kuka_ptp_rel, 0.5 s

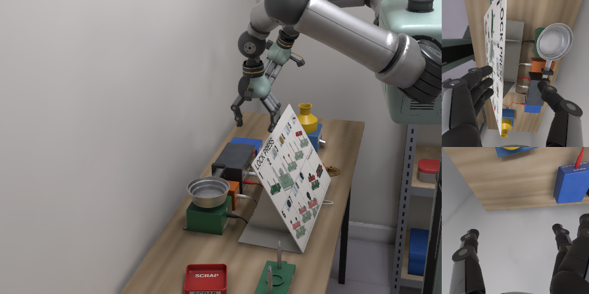R joints 118 91 -118 117 -77 -24 39, 466 -544 274, 36 -27 -90, 30 94 -16, 126, tips 0 -76 145, 23 102 129, 0 74 147, -23 102 129. L joints 121 7 -115 101 -62 28 -6, 473 -14 325, -4 -1 -100, 98 -18 -3, 79, tips 0 49 145, 23 -47 147, 0 -47 147, -23 -48 147. Torso joints 848. Base. Camera 336 1607 1056, 13 -89 -44, -99 -13 -4

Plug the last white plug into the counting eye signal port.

R: PTP_REL {A1 -0.10, A2 0.04, A3 -0.10, A4 -0.42, A5 0.37, A6 0.10, A7 -0.48}
L: PTP_REL {A1 6.79, A2 17.67, A3 -0.31, A4 19.02, A5 0.01, A6 -12.42, A7 0.78}
L: GRIP(79.6)
